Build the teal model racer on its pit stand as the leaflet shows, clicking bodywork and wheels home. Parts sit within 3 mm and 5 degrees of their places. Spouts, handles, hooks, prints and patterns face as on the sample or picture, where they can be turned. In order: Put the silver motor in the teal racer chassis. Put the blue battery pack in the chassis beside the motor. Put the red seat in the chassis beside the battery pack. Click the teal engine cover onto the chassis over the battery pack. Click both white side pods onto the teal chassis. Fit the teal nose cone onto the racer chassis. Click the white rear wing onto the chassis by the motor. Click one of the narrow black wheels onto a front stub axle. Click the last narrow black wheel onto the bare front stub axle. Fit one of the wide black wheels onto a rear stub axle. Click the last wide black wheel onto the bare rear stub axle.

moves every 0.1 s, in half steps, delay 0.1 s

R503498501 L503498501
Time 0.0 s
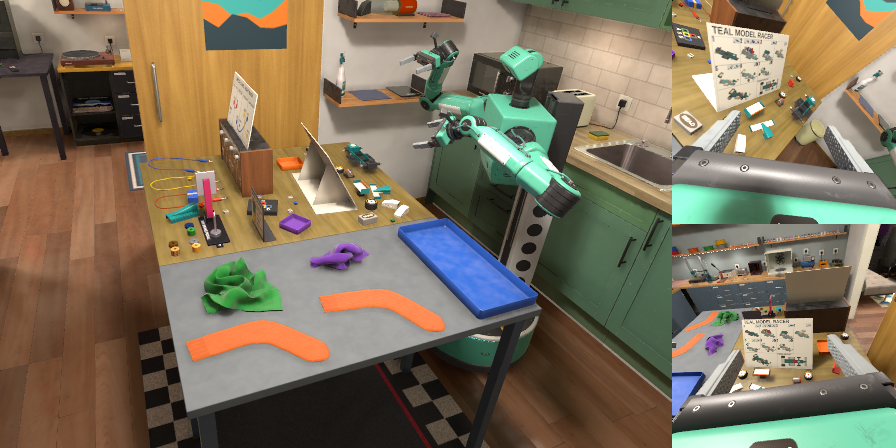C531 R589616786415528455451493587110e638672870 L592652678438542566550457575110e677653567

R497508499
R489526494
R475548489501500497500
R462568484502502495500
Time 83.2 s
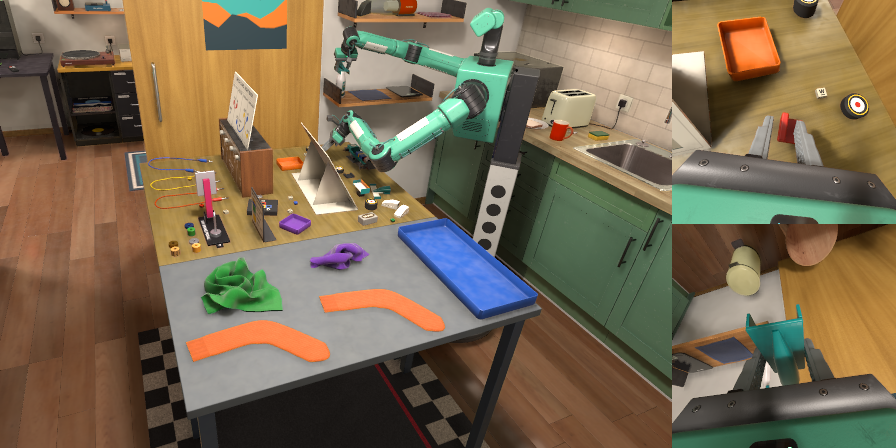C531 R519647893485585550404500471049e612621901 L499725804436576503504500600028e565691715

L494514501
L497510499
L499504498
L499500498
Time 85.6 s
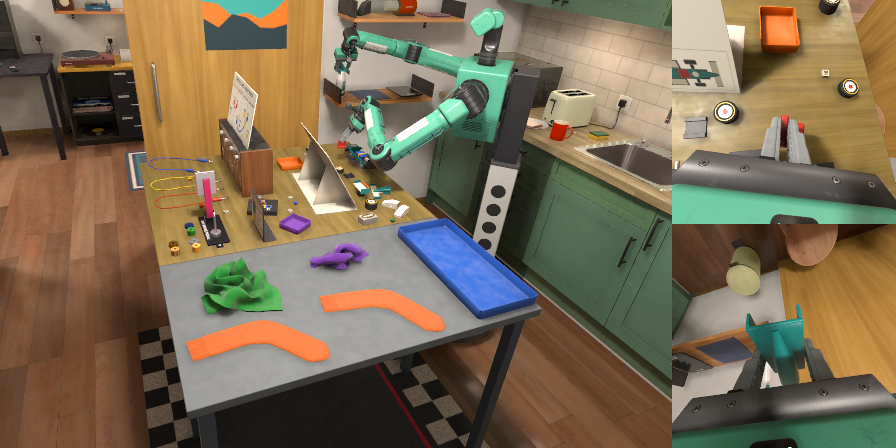C531 R519647893485585550404500471049e612621901 L526708804442581489479499598009e567694723

L549484506503486497500e461450507
L547484501501486497500e426396492
L545488497500484496500e430390497
L554498502501482493500e451408514
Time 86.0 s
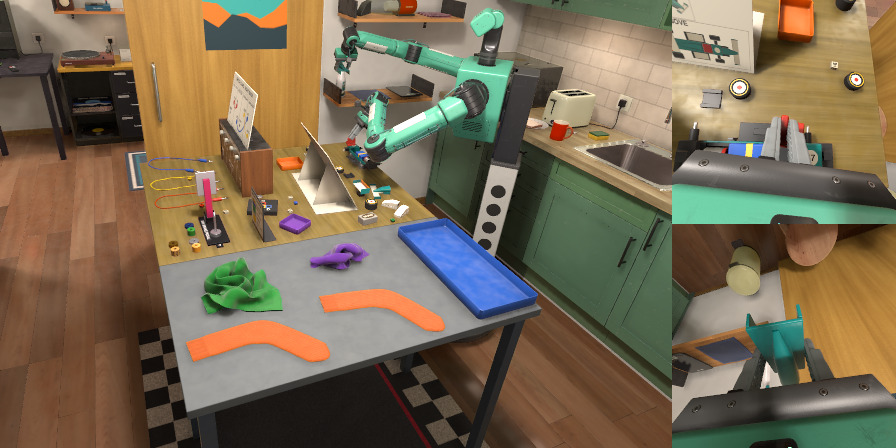C531 R519647893485585550404500471049e612621901 L535706805444582484470498595009e560684723

L550508508502484495500e468432521
L529520511500488496500e481458522
L511524510e491480515
hold
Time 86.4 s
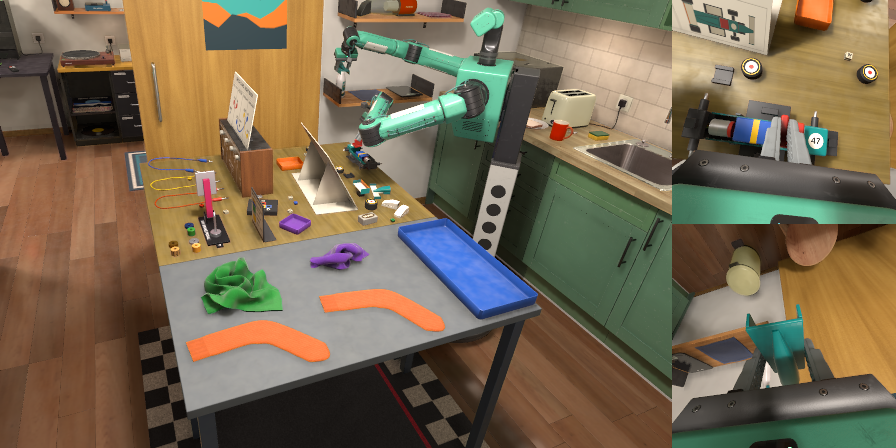C531 R520647893485585550404500471049e612621901 L543709807449584479461499592009e552670727

L502502499
hold
hold
hold
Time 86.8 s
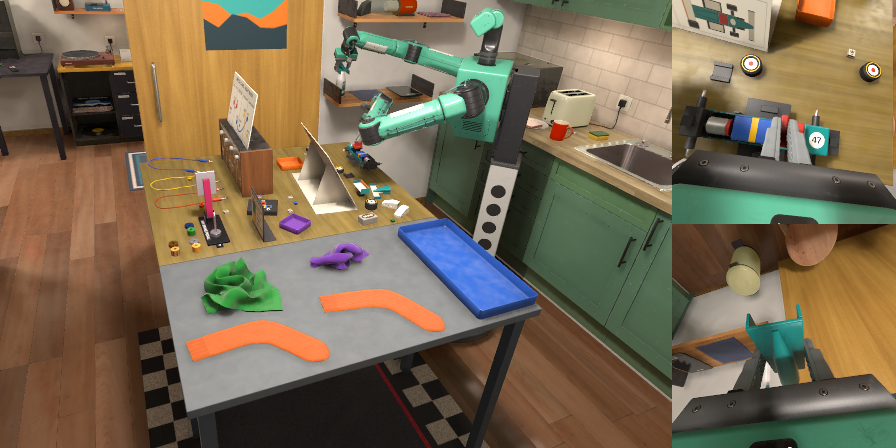C531 R519647893485585550404500471049e612621901 L543710807449584479461499592009e552669727

L505506502e498496505
L506514504e497492508
L505516502e496490506
L502518499e495488504
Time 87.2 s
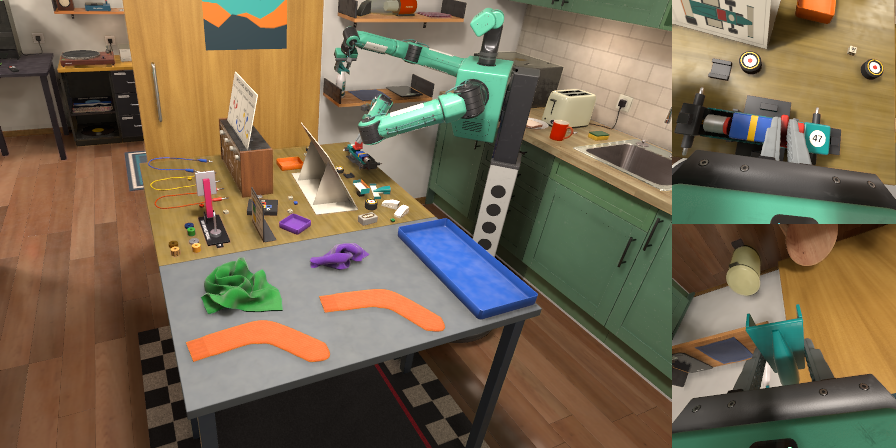C531 R519647893485585550404500471049e612621901 L543713808450584479461499592009e551667728

L501518502e496490506
L499516503e497492508
L498510501e496488506
L497504499e495484504
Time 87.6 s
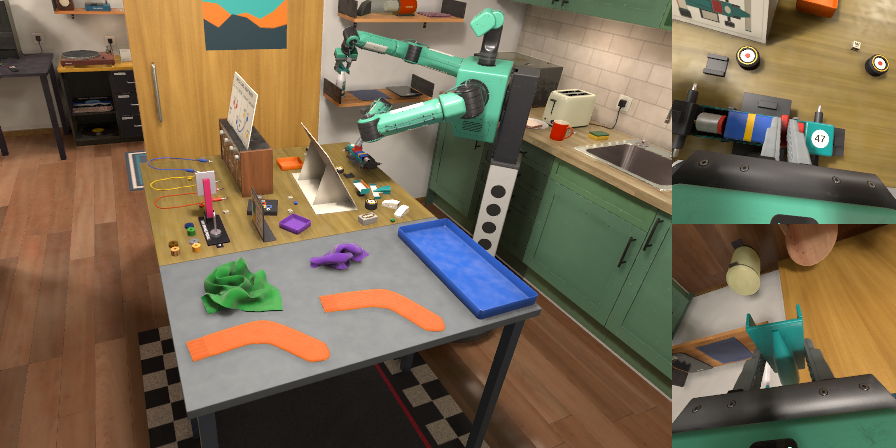C531 R519647893485585550404500471049e612621901 L543717808450584479461500592009e551665729

L500504500498500505500e494482511
L504508500496500511500e496484520
L507510501494500516500e495480528
L509508500494498516500e495474533
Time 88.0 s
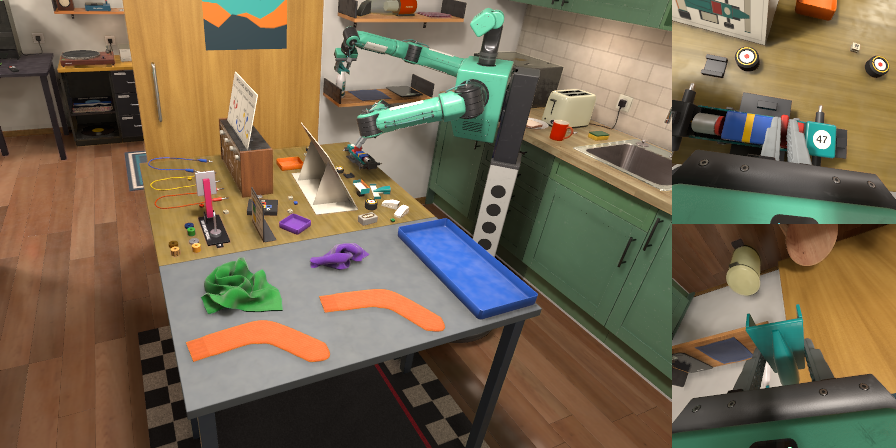C531 R519647893485585550404500471049e612621901 L543719808444579477461499592009e549661732

L507508501496500511500e496478526
L504506500e498484514
Le499492507
L501500497
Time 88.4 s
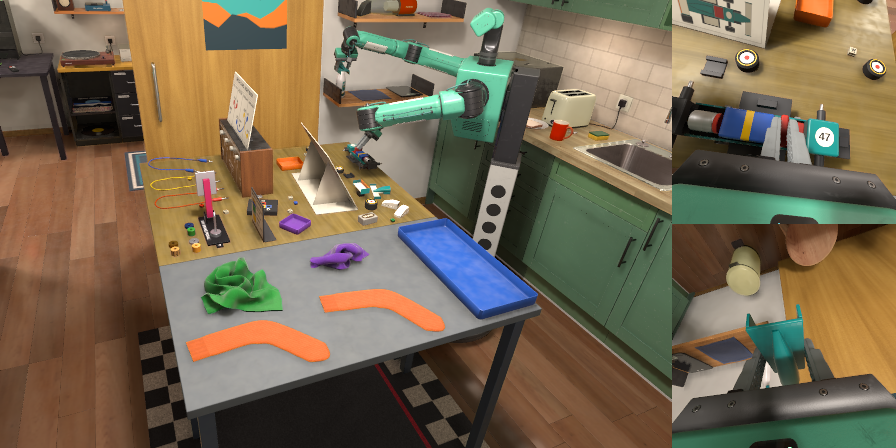C531 R519647893485585550404500471049e612621901 L544720809440576475461499592009e549657736

hold
hold
L502500499500500500510
hold
hold
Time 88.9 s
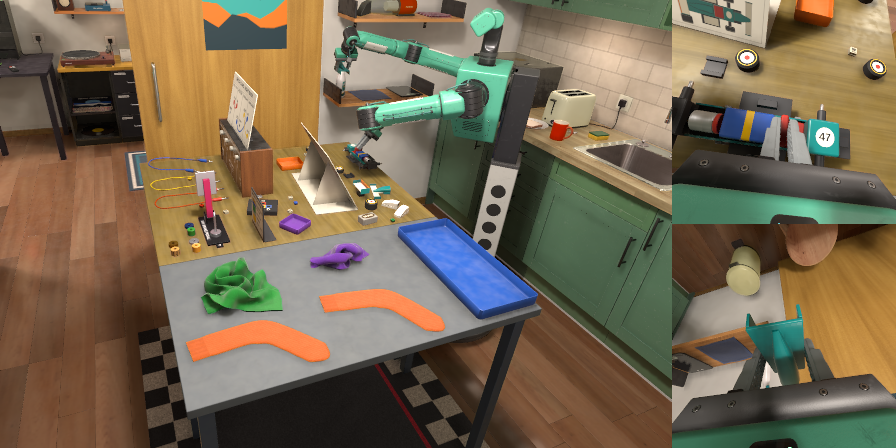C531 R519647893485585550404500471049e612621901 L544720809440576475461499592019e549657736

hold
L502494499
L507478501e495478509
L513460505e493468510
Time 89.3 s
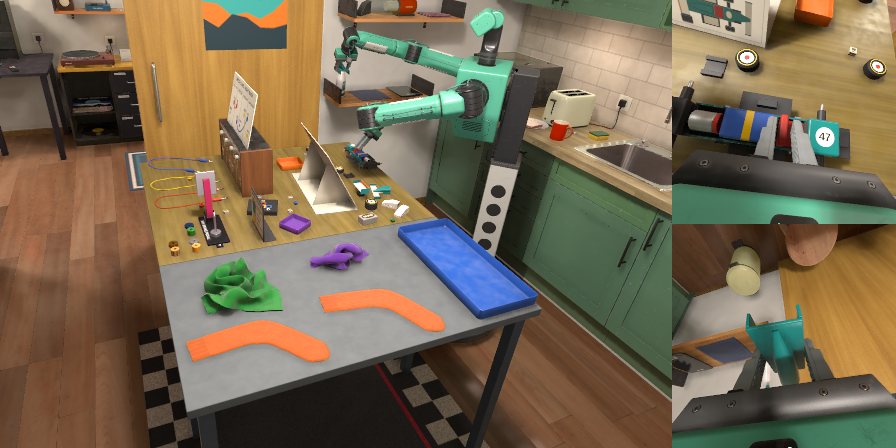C531 R519647893485585550404500471049e612621901 L544719809440576475461499592019e548655736

L516452506502504499500e494468505
L508454503500510500500e493472494
L491466495500522500500
L475478489500532500500
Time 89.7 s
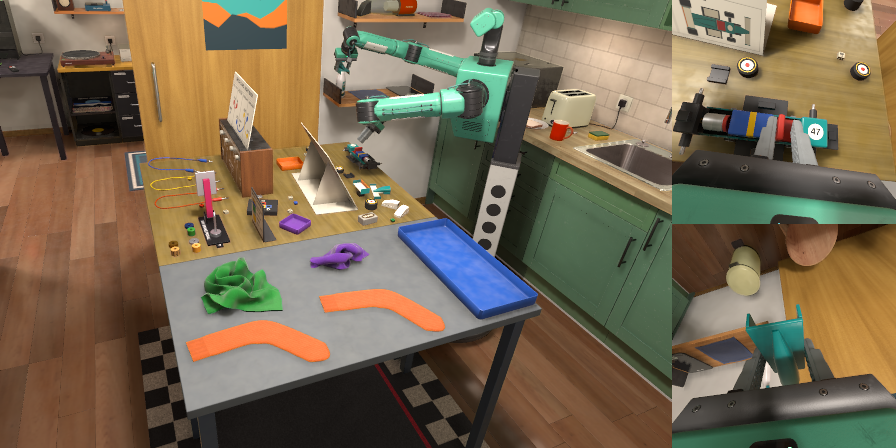C531 R519647893485585550404500471049e612621901 L546710810439576479466499594019e547650736

L467492485500536500500
L464500484500538500500
L464504484500540500500
L464504484500540500500
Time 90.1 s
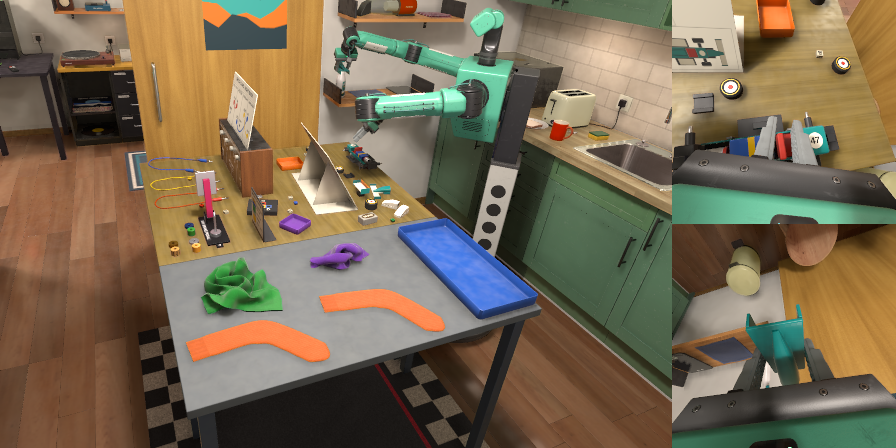C531 R519647893485585550404500471049e612621901 L538709807436576496493499600019e545644725

L467504485500538500500
L467506485500538500500
L467506485500538500500
L467504485500538500500
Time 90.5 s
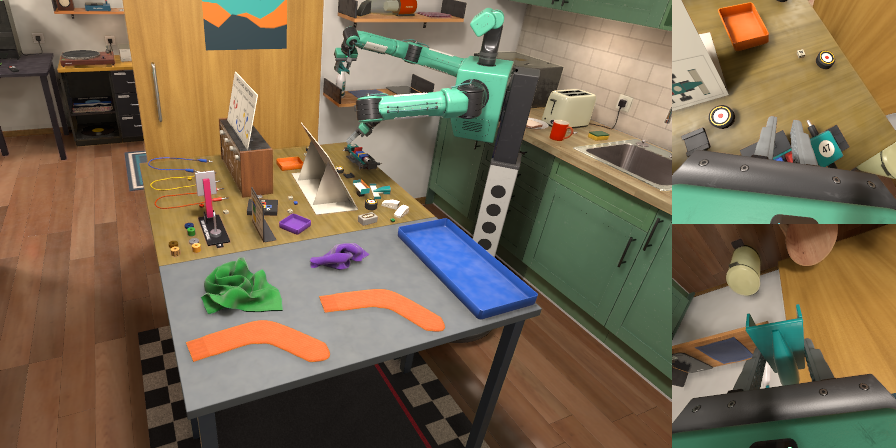C531 R519647893485585550404500471049e612621901 L531711804437576515522499598019e546640711

L467504486500538500500
L467504486500538500500
L468504484500538500500e512482450
L468504484500536500500e511478457
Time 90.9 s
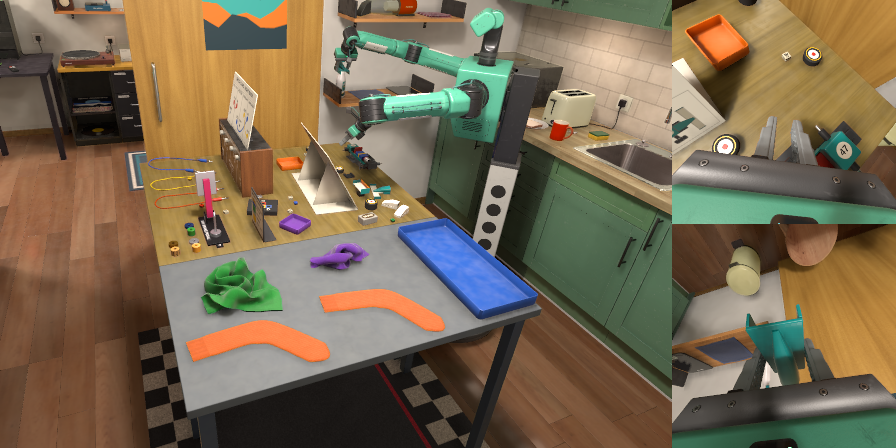C531 R519647892485585550404500471049e612621901 L523712801444577531549500587019e548637698

L470504483500528500500
L474502486500520500500
L485500491
hold
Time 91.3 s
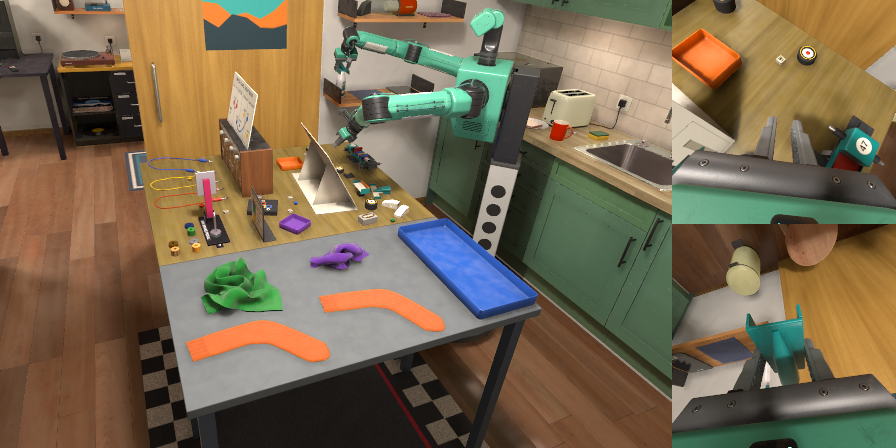C531 R519647892485585551404500471049e612621901 L517713798451577541564500577019e550633690

hold
hold
L502498499 B500499502
B500496508
B500492516
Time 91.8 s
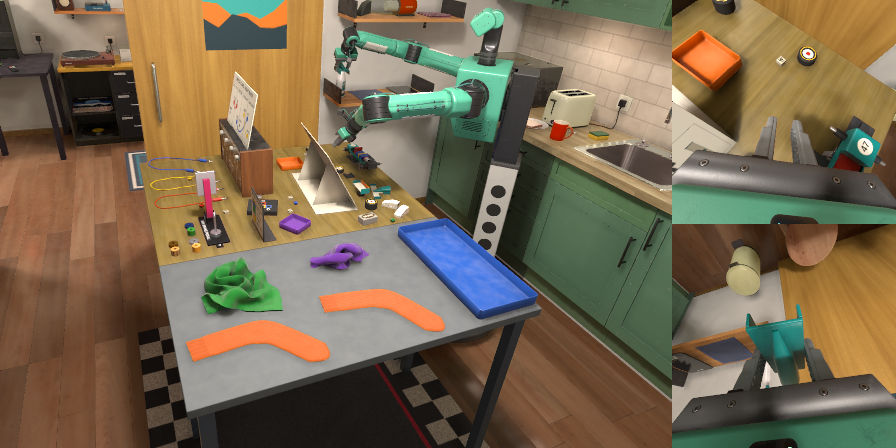C531 R519647892485585550404500470049e611621901 L516713797451577541564500577019e551633689

B500488525
B500484533
B500480541
B500477549
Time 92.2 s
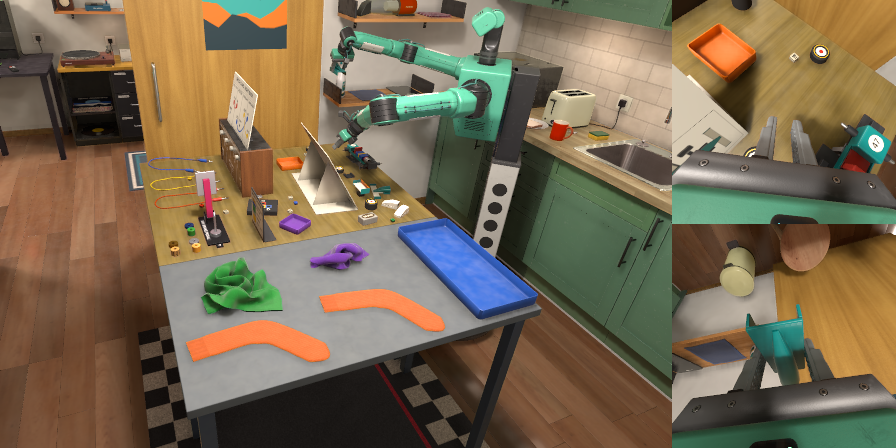C531 R513647885481585549407500464049e605621900 L517713790448577538558500581019e559633685

B500474555
B500470561
B501467567
B501465573
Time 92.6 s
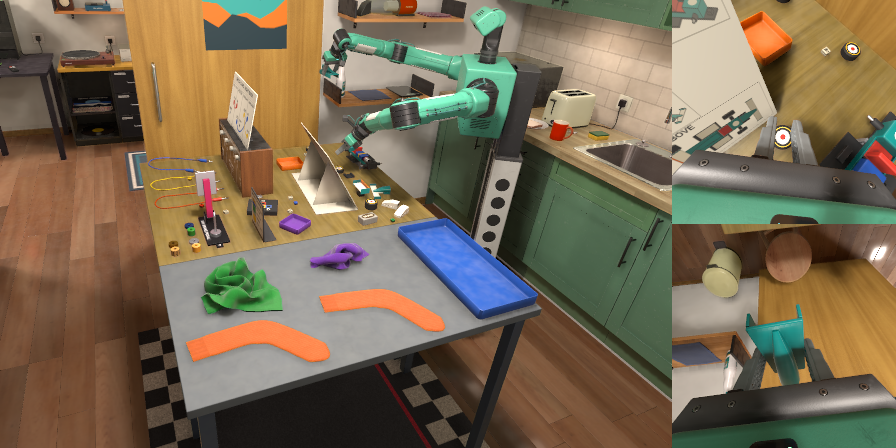C531 R501647866474585546414500450049e589621896 L520713773443577529544500590019e579633676

B501464576
B501463579
B502461581
B502460583
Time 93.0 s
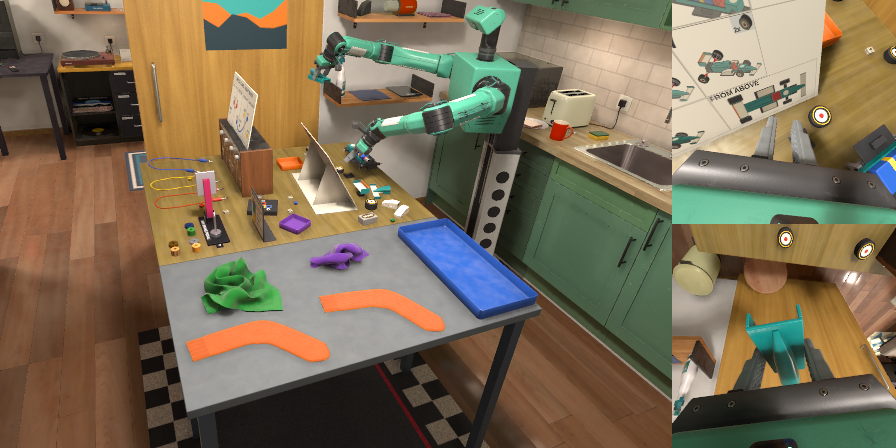C531 R490647838464585538427500431049e569621886 L530713752438577515523500597019e608633670

B501460583
B501461583
B501462581
B502462579
